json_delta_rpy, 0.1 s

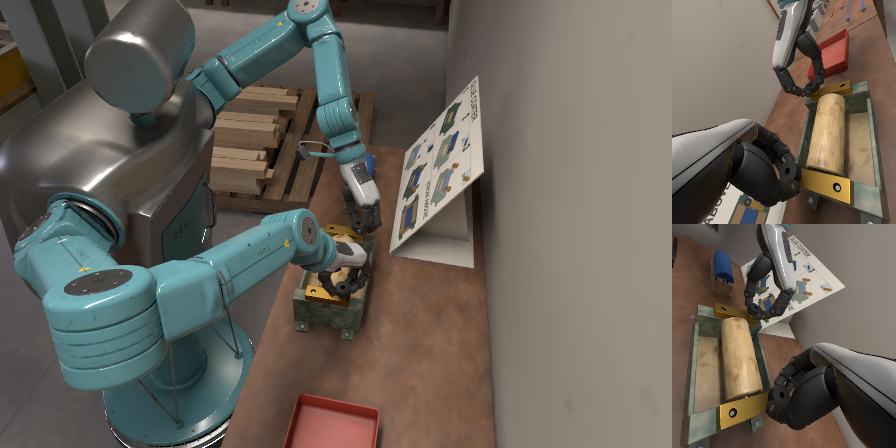R 504 -91 116, -1 -1 -100, 76 65 -1, 20, tips 17 30 124, 23 65 124, 6 65 125. L 506 85 116, -1 0 -100, -74 68 1, 20, tips 12 -29 124, 24 -64 125, 6 -63 124. Base. Camera 581 -613 767, -13 72 -68, 98 19 2

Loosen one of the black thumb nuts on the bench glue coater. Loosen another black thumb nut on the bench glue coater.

{"right": {"position": {"x": 0.4, "y": 0.0, "z": 0.1}, "rotation": {"roll": -0.1, "pitch": 0.3, "yaw": 7.1}, "grip": 0.06}, "left": {"rotation": {"roll": -0.1, "pitch": -0.1, "yaw": 7.3}, "grip": 0.05, "thumb": {"thumb_x": 1.7, "thumb_y": -0.2, "thumb_z": -0.4}}}
